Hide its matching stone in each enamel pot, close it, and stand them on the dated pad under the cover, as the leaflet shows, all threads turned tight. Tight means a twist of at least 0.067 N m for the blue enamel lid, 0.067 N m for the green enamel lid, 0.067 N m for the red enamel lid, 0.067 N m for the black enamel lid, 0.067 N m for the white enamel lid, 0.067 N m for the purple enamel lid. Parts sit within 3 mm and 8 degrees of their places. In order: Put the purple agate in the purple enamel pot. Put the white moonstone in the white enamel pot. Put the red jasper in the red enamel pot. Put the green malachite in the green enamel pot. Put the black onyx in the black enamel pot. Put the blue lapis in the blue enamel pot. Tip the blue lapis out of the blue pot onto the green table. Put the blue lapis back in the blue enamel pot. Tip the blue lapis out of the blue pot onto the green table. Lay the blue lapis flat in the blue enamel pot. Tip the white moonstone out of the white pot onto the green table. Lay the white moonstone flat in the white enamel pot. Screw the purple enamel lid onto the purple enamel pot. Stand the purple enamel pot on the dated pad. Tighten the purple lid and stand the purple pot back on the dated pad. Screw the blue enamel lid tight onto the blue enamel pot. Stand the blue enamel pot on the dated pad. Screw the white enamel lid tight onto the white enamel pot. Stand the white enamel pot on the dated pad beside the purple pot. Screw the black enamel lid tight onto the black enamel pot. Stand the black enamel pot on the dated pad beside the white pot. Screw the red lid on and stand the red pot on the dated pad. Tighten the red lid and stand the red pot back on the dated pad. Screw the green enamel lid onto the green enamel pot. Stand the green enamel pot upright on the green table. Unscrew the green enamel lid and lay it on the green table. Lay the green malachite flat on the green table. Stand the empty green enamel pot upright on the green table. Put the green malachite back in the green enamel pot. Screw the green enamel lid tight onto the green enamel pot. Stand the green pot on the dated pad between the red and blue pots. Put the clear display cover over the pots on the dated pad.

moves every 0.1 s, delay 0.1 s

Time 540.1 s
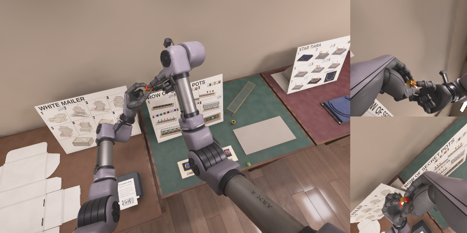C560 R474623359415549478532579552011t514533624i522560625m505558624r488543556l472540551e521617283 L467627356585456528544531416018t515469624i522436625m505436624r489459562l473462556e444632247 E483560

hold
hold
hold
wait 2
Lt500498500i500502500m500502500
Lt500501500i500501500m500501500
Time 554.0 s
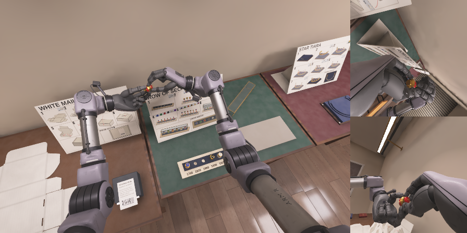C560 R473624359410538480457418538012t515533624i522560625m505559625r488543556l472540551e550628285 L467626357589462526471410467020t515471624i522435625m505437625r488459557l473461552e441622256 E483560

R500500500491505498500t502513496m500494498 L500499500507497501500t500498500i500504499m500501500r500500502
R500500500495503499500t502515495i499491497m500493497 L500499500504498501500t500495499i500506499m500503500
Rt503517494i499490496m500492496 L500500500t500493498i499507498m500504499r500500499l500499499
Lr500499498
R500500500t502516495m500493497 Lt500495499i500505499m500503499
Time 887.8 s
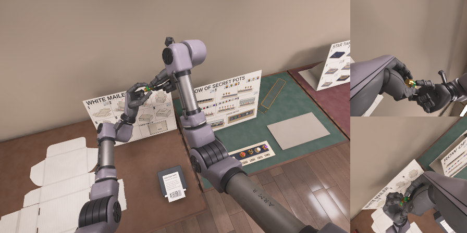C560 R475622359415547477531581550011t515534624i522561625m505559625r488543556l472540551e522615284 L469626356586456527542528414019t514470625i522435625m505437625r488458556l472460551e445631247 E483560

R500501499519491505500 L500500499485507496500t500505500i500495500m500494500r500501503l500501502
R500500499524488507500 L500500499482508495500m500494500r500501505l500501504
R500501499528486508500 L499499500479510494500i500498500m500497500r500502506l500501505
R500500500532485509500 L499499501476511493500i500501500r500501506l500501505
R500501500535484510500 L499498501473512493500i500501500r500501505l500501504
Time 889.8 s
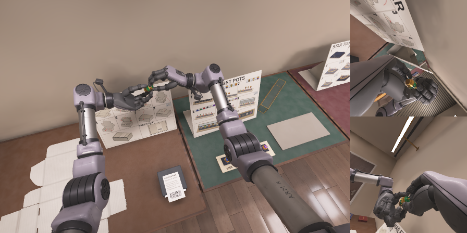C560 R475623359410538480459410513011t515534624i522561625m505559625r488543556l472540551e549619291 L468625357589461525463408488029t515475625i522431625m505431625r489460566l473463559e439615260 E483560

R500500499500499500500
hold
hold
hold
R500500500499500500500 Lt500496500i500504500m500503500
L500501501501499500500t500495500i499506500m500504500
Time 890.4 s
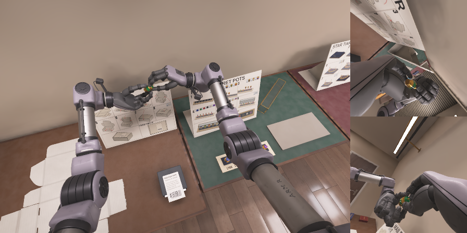C560 R475623359410538479459409511011t515534624i522561625m505559625r488543556l472540551e549617292 L468625357589461524463408489028t515475625i522431626m505431625r489460566l473463559e439614261 E483560

R500500500498500500500 L500501501502499501500t500495500m500504500
R500500500498501500500 L500501501502499501500t500497500i500503500m500504500
R500500500498501500500 L500500501502499500500t500494498i500503499m500502499
L500500500502499500500t501487496i500506498m500504498r500500497l500500498
R500499500499500500500 Lt501490497i500504499m500502499
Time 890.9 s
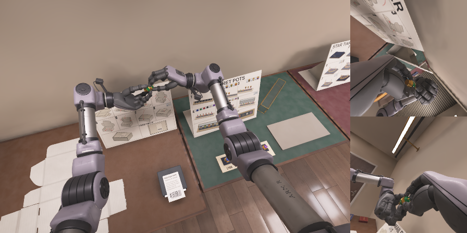C560 R475623359410538479459410515011t515534624i522561625m505559625r488543556l472540551e549618292 L468625357589461524464408485016t515468624i522438625m505437624r489460565l473463559e439615261 E483560

R500499500498501500500 L500500500501499501500t501491497i500505498m500502499r500500497l500500497
L500501500501499501500t501490497m500503499r500500497
R500500500498501499500 L500501499502499501500t501489497i500506498l500500498
R500499500494503498500t504517494 L499500500505498501500t501486496i499507498m500504499r500500497l500500498
R500499500490505497500 L499500500508497502500t502484495i499508498m500505498r500499497l500500498
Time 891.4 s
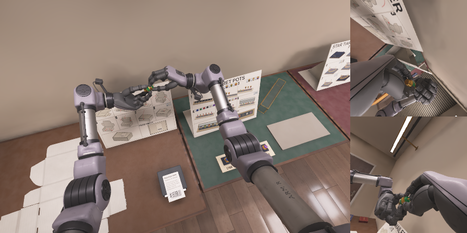C560 R475623359410538479458411518011t514534624i522561625m505559625r488543556l472540551e549619291 L468625357589462525465408482015t515468624i522438625m505438624r489460561l473463555e440616260 E483560

R500500499485507496500 L500500499511495503500t502484494i499509497l500499498
R500500499481509495500 L500500499514493504500t501484495i499510497m500507498r500499498l500499498
R500500499477511494500 L500500499517491504500t501486496m500506498r500499498l500499498
R500500499474513494500 L500501499520490505500i499509497
R500499499472514493500 L500500500522490506500t501488496i499508498m500505498r500499499l500499499
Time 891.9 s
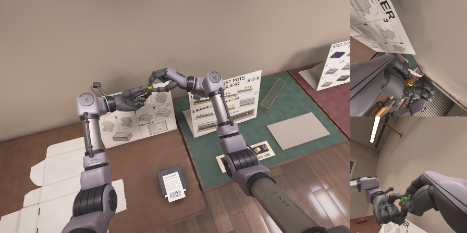C560 R475623358410539480456426551011t516534624i522561625m505559625r488543556l472540551e551629282 L468625357589461526475413457014t515467624i522439625m505438624r488458557l473461552e443624254 E483560

R500499499470515492500 L500500500523489506500t501491498i500505499m500503499r500499499
R499499500469516491500 L500500500523488506500l500499499
R499499500468517491500 L500501499524488506500t501492498m500502499l500499499
R499499500467517491500 L500501499525488506500t500493498i500504499m500501499
R499499500467516491500 L500501500524488506500t499495499i500503499r500500501
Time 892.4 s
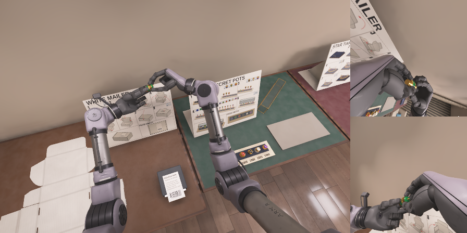C560 R475623358411542482469471591011t515534624i522561625m505559625r488543556l472540551e543637270 L468625357588461526495437422015t516468624i522438625m505438624r488457556l472460551e449633245 E483560

R499499501468515491500 L501501500523488506500t499497499m500501500r500500502l500500502
R499499501469515491500 L501500500523489506500m500501500r500501502l500501502
R499499500470514491500 L501501500522489506500i500502499r500501502l500501502
R499499500472513492500 L500501500521490505500t500496499i500503499r500501502
R499500500475511492500 L501501500518491505500t500494498i500504499r500500501
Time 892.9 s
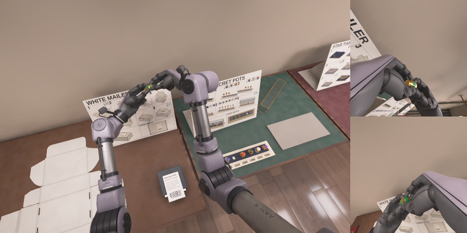C560 R475622358412544482494527596011t515534624i522561625m505560625r488543556l472540551e531633270 L468625357587459528518474405016t515469624i522439625m505438624r488458558l472461553e451637240 E483560

R498500500478510493500 L501501500516492504500t500491498m500502499r500499499
R498499500482508494500t502517494m500490496 L501501500513494503500m500503499r500499498l500499499
R498499500486505496500 L500501500510496502500t499491498i500505499r500499498l500499498
R499500500492503497500 L500500500506497502500
R499500500497501499500 Lt499494498i500504499m500502499r500500499
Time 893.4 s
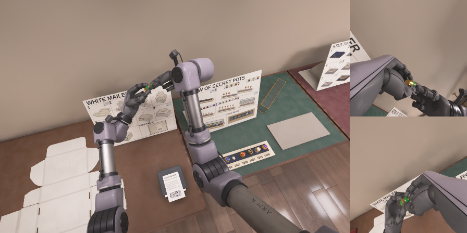C560 R475622359414547481512556582011t514535624i522561625m505560625r488543556l472540551e524626275 L468625357586458528530499405014t516468624i522438625m505438624r488457557l472460551e449637240 E483560

Lt499495499m500501500
Lt499498499i500502499r500501501l500501501
Lr500501502l500501502
Lm500500499r500501503l500501502
Lt499496499i500503499m500501499l500500502
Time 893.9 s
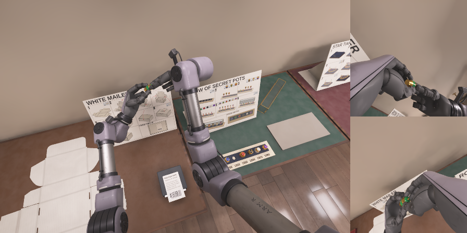C560 R475622358414547481512557582011t514535624i522561625m505560625r488543556l472540551e524626275 L468625357586458528531500405016t515469624i522438625m505438625r488458558l472461552e449637240 E483560

Rt504516495m500491496 Lt500492498i500505499m500502499r500499500l500500501
Lt501489497i499507498m500504499r500499498l500499499
Lt501488497m500505499l500499498
R500500500501499500500 L500500500499501500500t500489497r500500498
R500500500505497501500 L500500500496502499500t500491497m500504498l500500499
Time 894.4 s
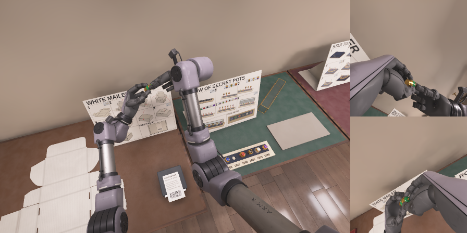C560 R475622358414547481512556582011t515534624i522561625m505560625r488543556l472540551e524626275 L468625357586458528530499405014t515467624i522438625m505438625r488458557l472460552e449637240 E483560

R500500500509495503500 L500500500493503498500t500494499i500505499m500502499r500499499l500500499
R500500499512494504500m500492496 L501501500491504497500t500497499i500503499m500501499
R500500499512494504500 L501501500491505497500t501496499i500504499r500500501l500500501
R499500500510496503500t501516494 L500500500492504498500
R500499500507497502500 L500500500495503499500t501494499
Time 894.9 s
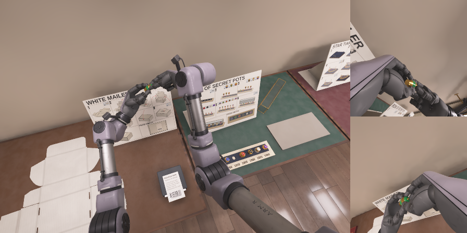C560 R475622358413546481502542591011t517534624i522562625m505559624r488543556l472540551e526629273 L468625357586458527524486404015t514468624i522438625m505438624r488457557l472460552e450637240 E483560

L501500500t502493499i500505499m500502500
Rt500518494 Lt502493498l500500499
Ri499489497m500492497 Lr500500499
R499500500t500519493m500492496 Lt501496499i500504499m500501500r500501500
Lt501498500i500503499m500500499r500501501l500501501
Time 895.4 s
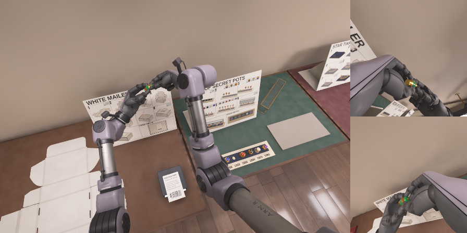C560 R475622358413546481500538592011t516535624i522562625m505559625r488543556l472540551e527630272 L468625357587458527522483404015t514468624i522438626m505438625r488457557l472460551e451637240 E483560

Rt501517494i499490496 Lr500501502l500501502
Rt501516495m500492497 Lr500501503l500501503
Rt501515495i500491497
Rt501516495 Lt502496499
R499500500497502500500 L500500500502499500500m500500501
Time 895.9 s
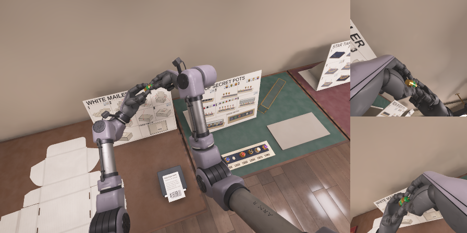C560 R475622358413546481500538592011t515534624i522562625m505559625r488543556l472540551e527630272 L468625357587458527522483404016t515469625i522437626m505438624r488459560l473461554e451637240 E483560

R499500500493503499500 L500500500505497501500i500504499
R499499500490505497500 L500500500507496502500t501495499i500505499m500501500r500499499l500500499
R500499500487506496500t501514495m500493497 L501500500509495503500t500496499
R500500500485507496500 L501500501511495503500t500497499i500504499
R500500501484508496500t502513496i500492498 L501501501512495503500
